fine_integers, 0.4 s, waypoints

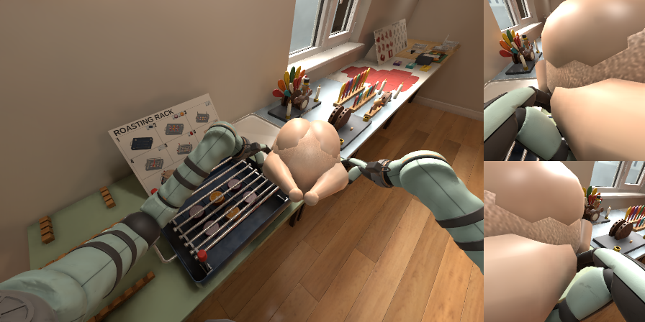R 559 -118 200, -11 59 -80, 99 10 -6, 66, tips 24 2 104, 19 81 106, 7 80 105. L 561 64 201, -13 -57 -81, -99 13 7, 66, tips 19 -1 104, 15 -80 105, 3 -80 104. Base. Head 16 37. Camera 143 26 626, 69 22 -69, 27 -96 -3
55922,-11843,20040,-17498,-18941,-5181,6602,2359,163,10381,1908,8062,10566,694,7989,10499,56133,6379,20074,17313,-19260,4835,6647,1924,-63,10396,1526,-7972,10516,346,-7968,10446,0,0,0,2756,6430

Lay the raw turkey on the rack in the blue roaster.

55686,-11258,21015,-17295,-19157,-5286,6452,3385,211,10247,2523,7025,10672,850,8831,10343,55914,5695,21150,17162,-19491,5009,6899,2893,42,10322,2404,-7800,10539,411,-8309,10428,-1530,2741,-421,2750,6434
